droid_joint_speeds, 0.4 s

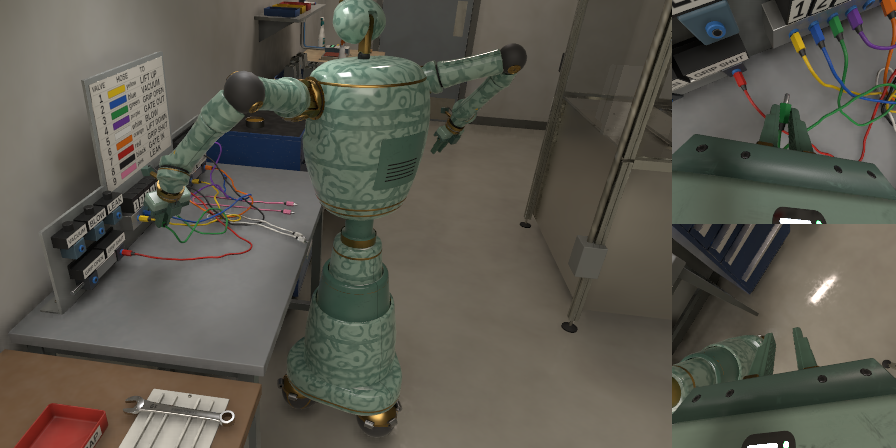R joints 65 146 -120 138 86 -14 -14, 106 -482 153, 49 0 -87, 1 -100 0, 26. L joints 62 132 -112 108 143 -21 -53, 120 635 141, 47 7 -88, 15 -99 0, 14. Torso joints 421. Base. Camera -1145 1042 827, 68 -56 -47, -61 -79 5

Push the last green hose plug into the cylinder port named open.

[-0.01, 0.00, 0.01, 0.01, 0.01, 0.00, 0.00, 0.77, 0.53, 0.15, -0.44, -0.66, 0.02, -0.09, 0.40, 1.00, -0.002, 0.000, 0.000, 0.000]
